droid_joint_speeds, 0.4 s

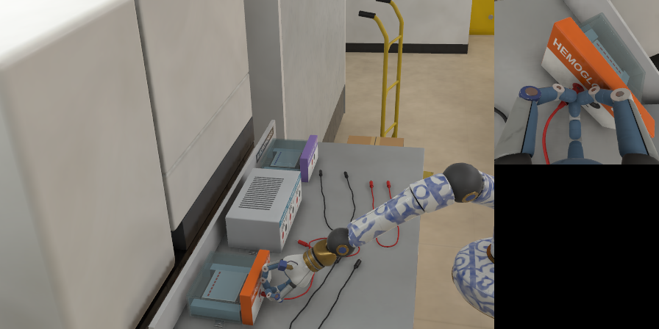R joints -54 52 -33 80 33 3 80, 714 356 53, 78 20 -59, 32 -94 11, 1, tips 0 -9 130, 4 6 130, -9 2 129. Torso joints 509. Base. Camera 325 1571 1109, 28 -84 -47, -96 -28 -7

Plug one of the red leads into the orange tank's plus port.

[-0.08, -0.06, -0.01, 0.15, 0.01, -0.08, 0.00, 0.84, 0.000, -0.009, 0.001, 0.012, 0.001, 0.002, -0.006, 0.010, 0.004, 0.000, 0.000, 0.000, 0.000]
